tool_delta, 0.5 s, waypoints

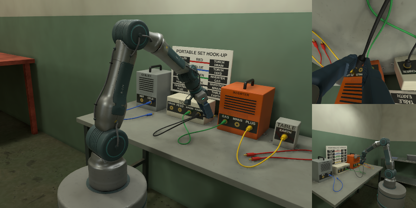R 275 417 1219, 48 86 17, -25 -4 97, 19. Base. Camera 1405, 1 29 96, 100 -2 0

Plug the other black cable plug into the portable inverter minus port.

R421487575469501440481 B500500500
